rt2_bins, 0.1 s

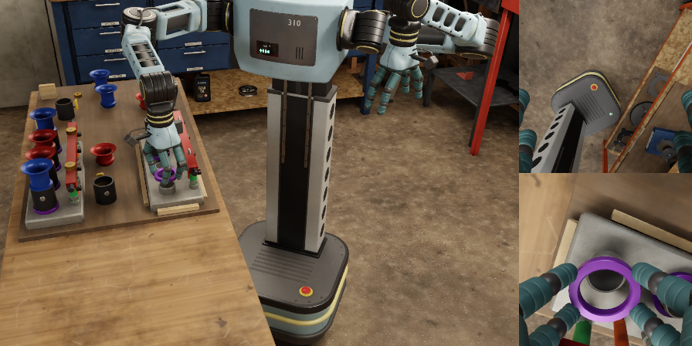R 574 -136 950, 0 0 -100, -53 -85 0, 40, tips 18 -29 131, 19 27 131, -19 28 131, -19 -29 131. L 355 353 1132, 0 0 -100, 87 -50 0, 112, tips 19 66 131, 19 -66 131, -19 -66 131, -19 66 131. Base. Camera 1593 489 1702, -79 -30 -54, -35 93 1

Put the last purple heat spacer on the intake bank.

0 128 128 128 128 128 128 198 128 128 128 128 128 128 128 129 129 128 128 128 128 128 128 128 128 128 0 128 128 128 128 128 128 128 128 128 128 128 128 128 128 128
